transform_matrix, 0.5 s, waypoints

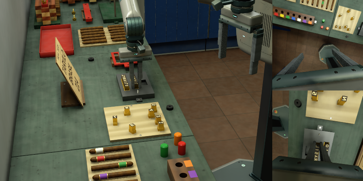R 522 -266 37, 0 0 -100, 93 -37 0, 17. L 460 249 325, 0 0 -100, 0 -100 0, 128. Base. Camera 1361 1184 921, -44 -76 -48, -86 51 -3
right matrix: 0.367 0.930 -0.001 0.522 0.930 -0.367 0.002 -0.266 0.002 -0.001 -1.000 0.037; gripper: 0.017
left matrix: 1.000 0.001 -0.002 0.460 0.001 -1.000 -0.001 0.249 -0.002 0.001 -1.000 0.325; gripper: 0.128
base: 0.000 0.000 0.000

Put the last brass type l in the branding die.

right matrix: 0.367 0.930 0.001 0.522 0.930 -0.367 -0.002 -0.266 -0.002 0.002 -1.000 0.039; gripper: 0.032
left matrix: 1.000 0.001 -0.001 0.460 0.001 -1.000 -0.001 0.249 -0.001 0.001 -1.000 0.325
